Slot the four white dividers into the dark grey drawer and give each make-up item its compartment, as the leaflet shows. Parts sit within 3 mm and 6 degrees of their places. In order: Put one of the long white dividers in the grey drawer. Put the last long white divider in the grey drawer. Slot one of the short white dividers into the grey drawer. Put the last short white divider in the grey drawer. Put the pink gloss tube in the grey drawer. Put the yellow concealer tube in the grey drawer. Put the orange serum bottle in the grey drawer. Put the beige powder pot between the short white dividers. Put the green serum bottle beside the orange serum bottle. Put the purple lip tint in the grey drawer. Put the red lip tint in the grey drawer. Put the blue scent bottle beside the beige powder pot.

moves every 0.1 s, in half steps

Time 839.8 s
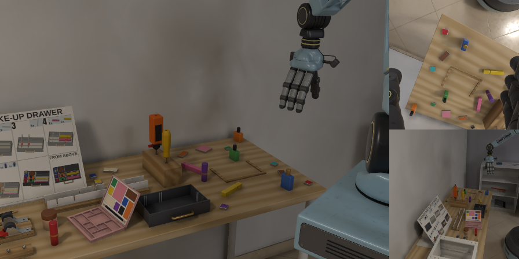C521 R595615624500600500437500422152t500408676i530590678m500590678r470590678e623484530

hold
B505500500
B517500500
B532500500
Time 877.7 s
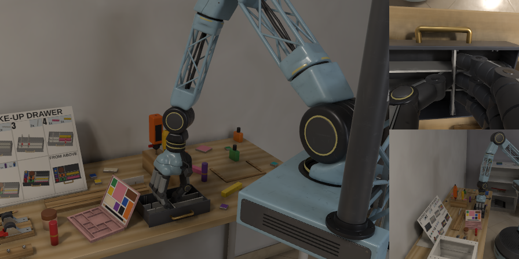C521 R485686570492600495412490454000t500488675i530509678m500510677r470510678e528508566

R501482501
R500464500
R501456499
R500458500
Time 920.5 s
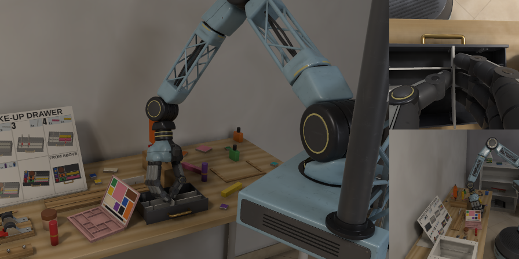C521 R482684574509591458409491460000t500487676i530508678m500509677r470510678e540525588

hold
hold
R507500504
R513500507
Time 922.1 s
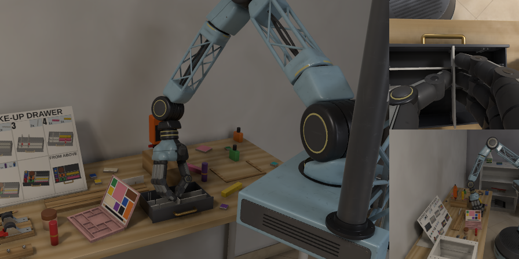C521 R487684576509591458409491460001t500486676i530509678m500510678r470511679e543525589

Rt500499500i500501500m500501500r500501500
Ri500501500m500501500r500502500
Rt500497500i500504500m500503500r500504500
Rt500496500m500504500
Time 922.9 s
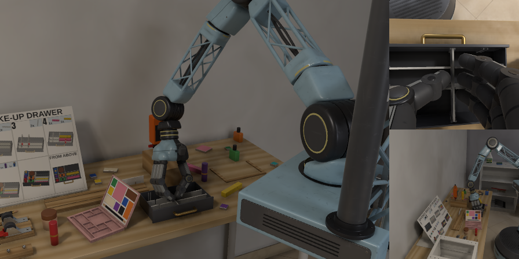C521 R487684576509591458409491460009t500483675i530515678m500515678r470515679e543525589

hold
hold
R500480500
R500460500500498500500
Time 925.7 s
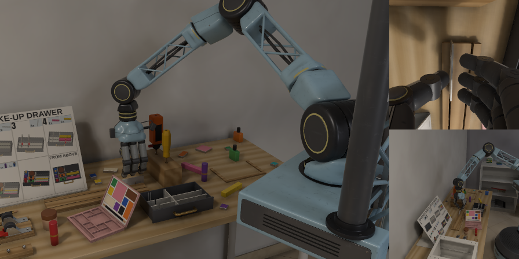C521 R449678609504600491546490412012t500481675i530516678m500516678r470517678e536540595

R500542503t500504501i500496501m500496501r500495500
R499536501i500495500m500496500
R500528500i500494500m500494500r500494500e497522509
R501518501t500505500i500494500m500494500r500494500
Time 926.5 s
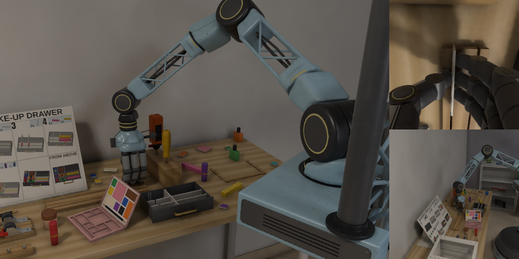C521 R449687609504600491546490412000t500486677i530509679m500509679r470510679e535546597

R500500500t500511494i500494497m500494497r500494497
R500482500i500494497m500494497r500494497
R500460500t500512495i500493497m500493497r500493497
R503434494500506500500
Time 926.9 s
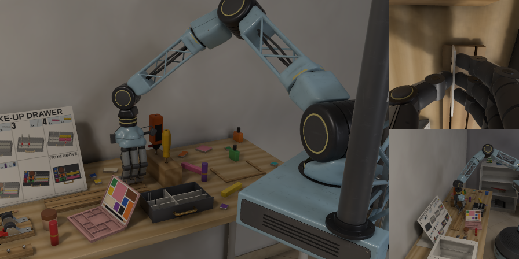C521 R449683609504600491546490412000t500487676i530508678m500509678r470509678e535543597

R508424486500516500500r500493497
R519436471503532500500
R528460458503546500500
R538482445503560500500
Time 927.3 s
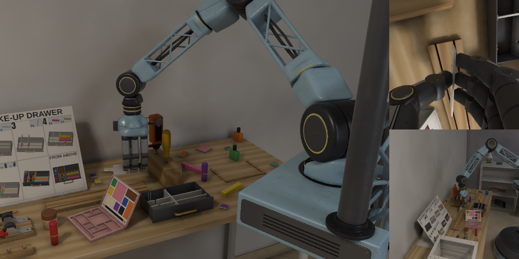C521 R453670602502600493521493402000t500487676i530508678m500509678r470509678e539529590

R542496438501572499500
R543500433500576500500
R544500432500576500500
R546500433499574501500
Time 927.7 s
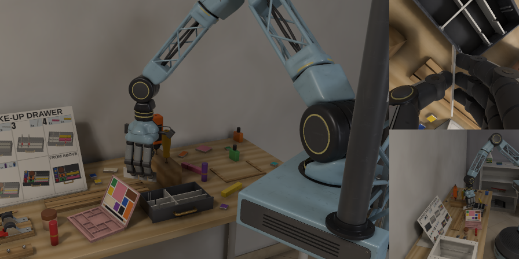C521 R463670588498600494466493406000t500487676i530508678m500509678r470509678e539515579

R543500433499574501500
R542500438499570501500
R539498443497564500500
R534498452497556500500
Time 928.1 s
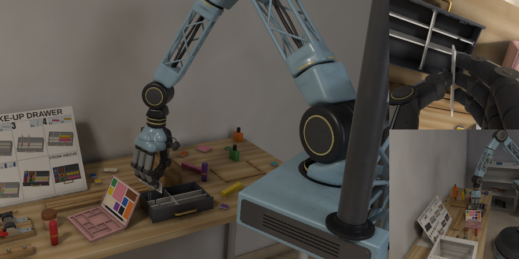C521 R471670575493600495425492435000t500487676i530508678m500509678r470509678e536504566

R527502459497548500500
R520508467497534500500
R515512478499524501500
R507516490499512501500
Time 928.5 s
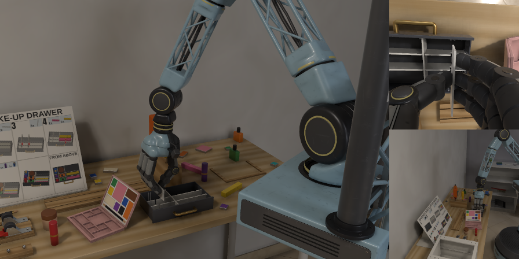C521 R475672569491600496411490455000t500487676i530508678m500509678r470509678e534500559

R503518494
R500512500
hold
hold
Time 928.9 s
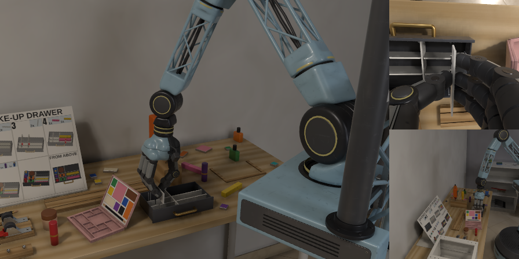C521 R475674569491600495411490455000t500487676i530508678m500509678r470509678e532502560

hold
R499504499500502497500
R499508499
R499510499500500497500
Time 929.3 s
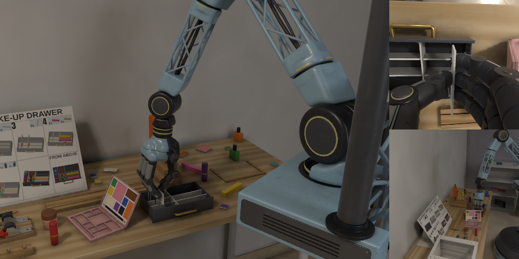C521 R475675569493600495411491456000t500487676i530508678m500509678r470509678e531502560

R501508499
hold
hold
hold
R500502500
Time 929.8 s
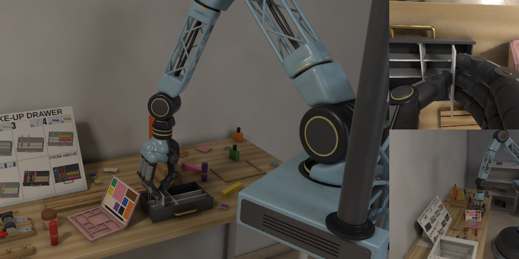C521 R475676569493600495411492455000t500487676i530508678m500509678r470509678e530503560

hold
R497502500
hold
R500500500
hold
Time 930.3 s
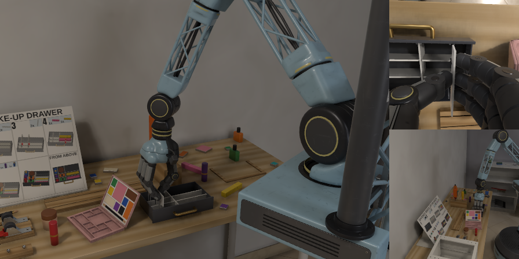C521 R475676569493600495411492455000t500487676i530508678m500509678r470509678e529503560

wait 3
R501500501
R501502501
hold
hold
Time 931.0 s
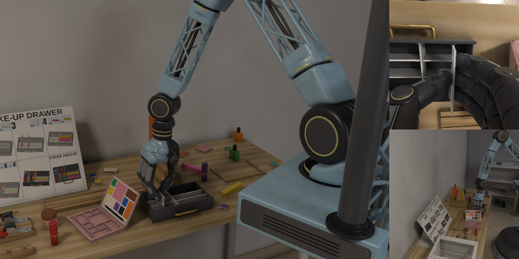C521 R475676569493600495411492455000t500487676i530508678m500509678r470509678e530504560

hold
R500498497501500501500
R500496497
R501498499
R500502500
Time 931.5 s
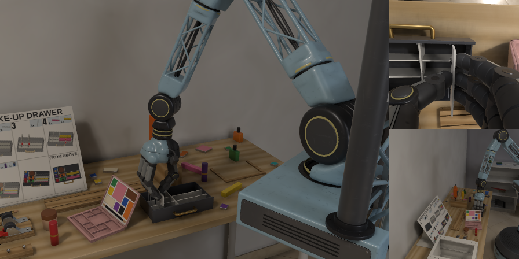C521 R475676568493600496411492455000t500487676i530508678m500509678r470509678e529503559

hold
hold
hold
R501500501
R501502501
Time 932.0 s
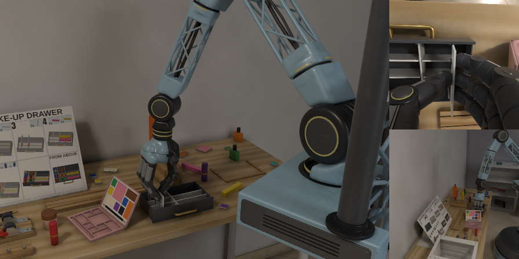C521 R475676569493600496411492455000t500487676i530508678m500509678r470509678e529503560

R501504501
R500504500
R500504500
R500504500
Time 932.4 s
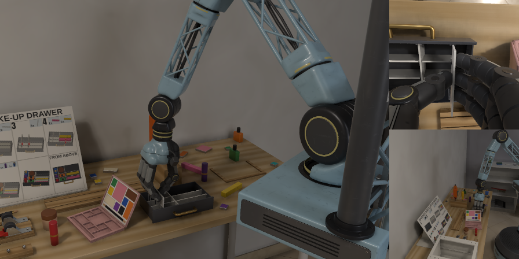C521 R475677569493600496411492455000t500487676i530508678m500509678r470509678e529504560

R500504500
R500504500
R500504500
R500504500
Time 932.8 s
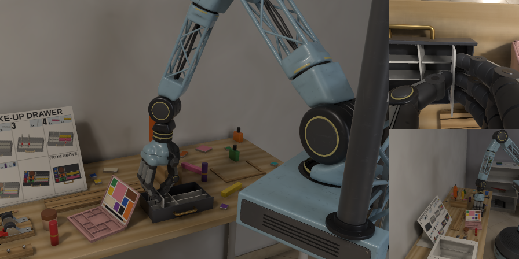C521 R475678569493600496411492455000t500487676i530508678m500509678r470509678e528504560

R500506500
R500508500
R500510500
R500510500
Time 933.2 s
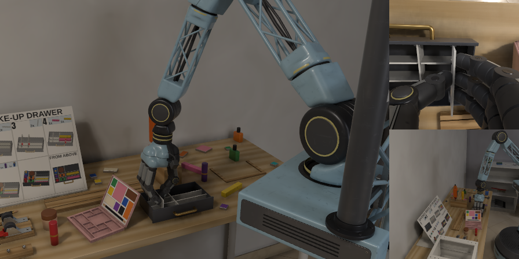C521 R475680569493600496411492455000t500487676i530508678m500509678r470509678e527506561

R501510499
R500510500
R500512500
R500512500
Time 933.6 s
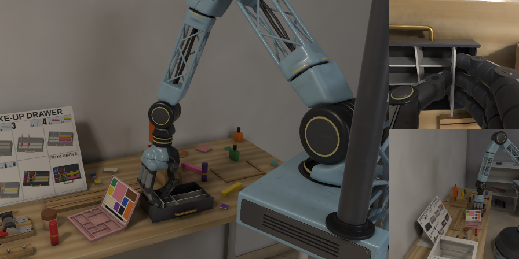C521 R475682569493600496411492455000t500487676i530508678m500509678r470509678e525507561

R500510500
R500506500
hold
hold
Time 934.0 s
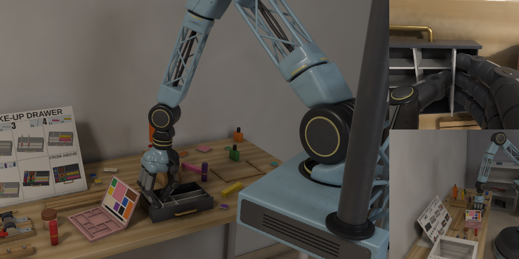C521 R475684569493600496411492455000t500487676i530508678m500509678r470509678e524508562

hold
Rt500506498i500497499m500497499r500496499
Rt500501500i500499500m500499500r500499500
Rt500499500i500501500m500501500r500501500
hold
Rt500499499i500501499m500501499r500501499
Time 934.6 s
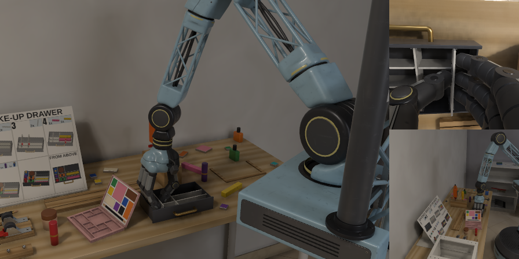C521 R475684569493600496411492455001t500485676i530510679m500510679r470510679e524508562

Ri500501500m500501500r500501500
Rt500495500i500505500m500505500r500505500
Rt500495500i500506500m500505500r500505500
Rt500496500
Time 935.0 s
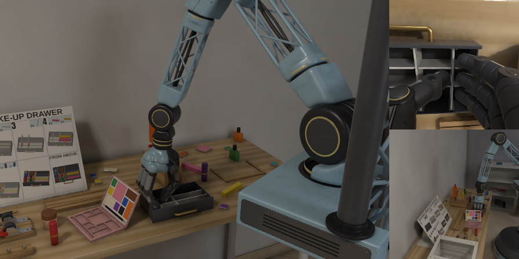C521 R475684569493600496411492455008t500482676i530513678m500513678r470514678e524508562

Rt500499500
Rt500501500i500501500
hold
hold
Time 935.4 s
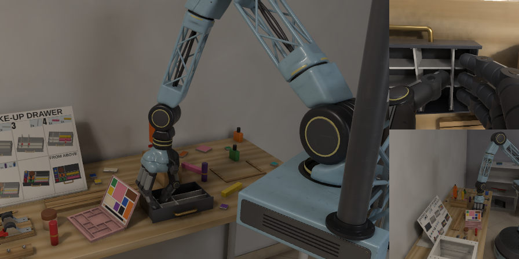C521 R475684569493600496411492455010t500482676i530516678m500515678r470515678e524508562

R500482500
R500458500
R501432501
R501418501
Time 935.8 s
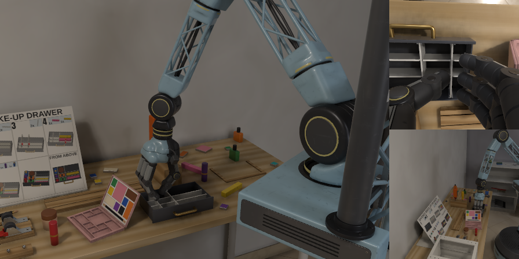C521 R475673569492600496411492455010t500482676i530516678m500515678r470516678e530503559

R500420500
R500432500
R500450500
R499466501
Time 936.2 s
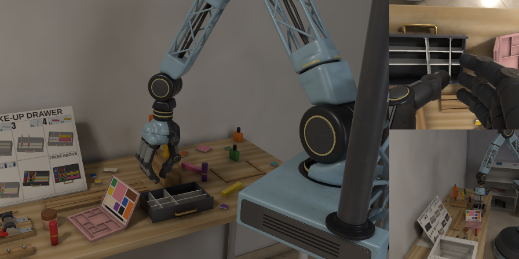C521 R475660569493600496411492455010t500482676i530516678m500515678r470516678e540494554

R500484500
hold
R500500500
hold
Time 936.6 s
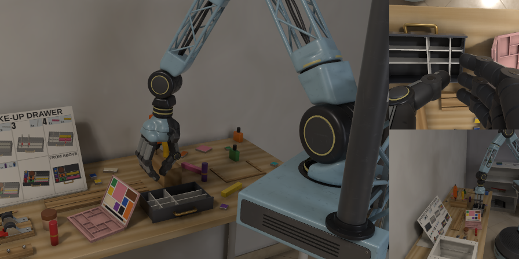C521 R475659569493600496411492455010t500482676i530516678m500515678r470516678e541493553

Ri500501500m500501500r500501500
Rt500490504i500516504m500511503r500516504
Rt500469508i500553505m500535507r500553505
Rt500440505i500582495m500559504r500582495
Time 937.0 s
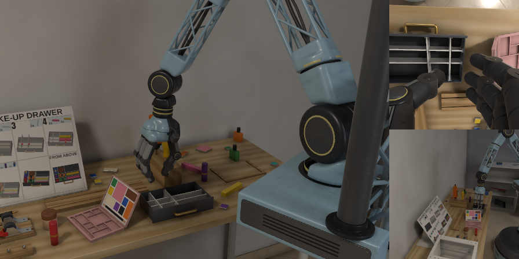C521 R475659569493600496411492455044t500467681i530545685m500535684r470545685e541493554

Rt500435497i500589478m500563497r500589478
Rt500450493i500555480m500545493r500555480
Ri500526485r500526485
Rt500487495i500511492r500513490
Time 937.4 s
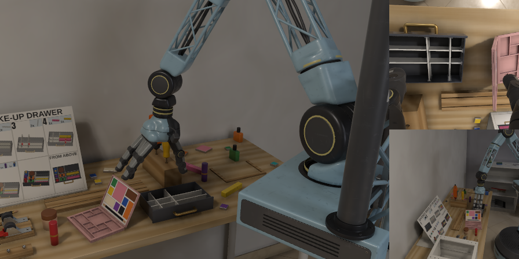C521 R475659569493600496411492455152t500411678i530615665m500589679r470615665e541493554

Ri500511491m500503499r500511491
R500498500t500499498m500499499
R500486500t500503499m500495500
R501470501t500507500m500492500
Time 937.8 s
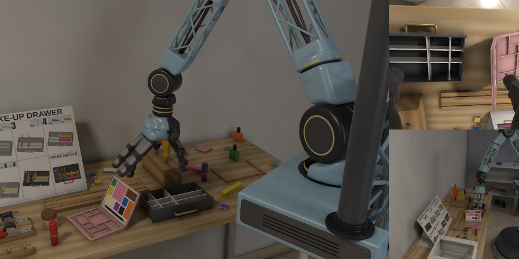C521 R475657569493600496411492455152t500411676i530625657m500586678r470624657e542492553

R503450506500504500500t500509500m500491500
R502436513500510500500t500511500m500490500
R504438523500522500500t500510500m500489500
R508450535500532500500t500508499m500489499
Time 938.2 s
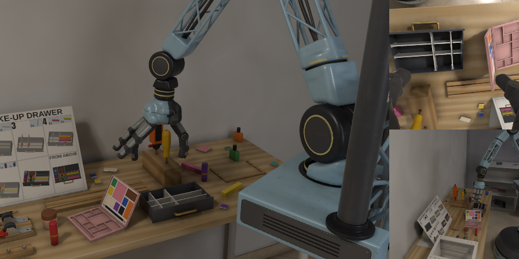C521 R476645572492600497406491466127t500423676i530625657m500573679r470625657e549487547

R512466549501544501500t500506499m500489499
R515480560500554503500t500506500m500490500
R516488565502560504500t500506500m500490500
R516492567502560504500t500508500m500489500
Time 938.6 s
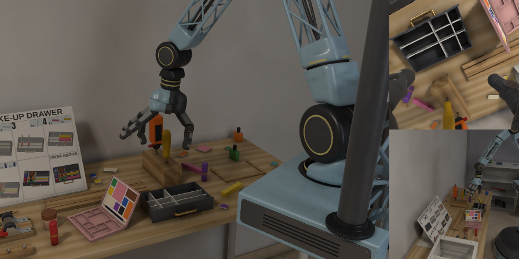C521 R479641584490599501401490500111t500428676i530625657m500563678r470625657e551484544

R515492566502560504500t500509500m500488500
R515492566502560504500t500509500m500488500
R516492565502560507500t500509500m500488500
R516490565500560508500t500509500m500488500
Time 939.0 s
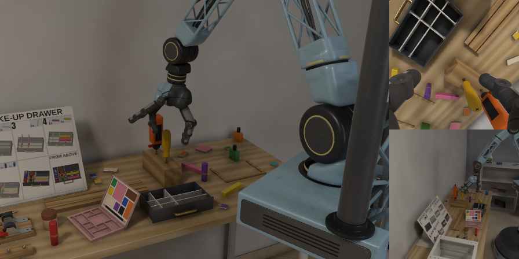C521 R482639599487599507414485548085t500438676i530625657m500547678r470625657e550485544

R516490567500560508500t500509500m500488500
R516492567500560508500t500509500m500488500
R515490566500560508500t500509500m500488500
R516490565499560510500t500510500m500490500
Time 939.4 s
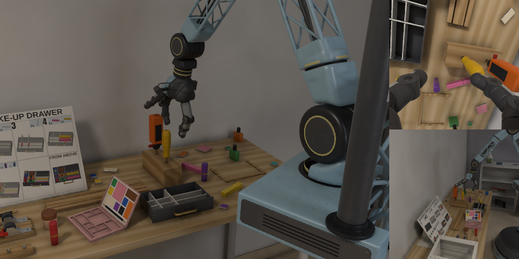C521 R486637614485598512445482581062t500448676i530625657m500533678r470625657e549485545

R518490566499560513500t500511500m500495500
R516492567499560513500t500512500m500497500
R518492566499558513500t500512500
R515492566499558513500t500512500
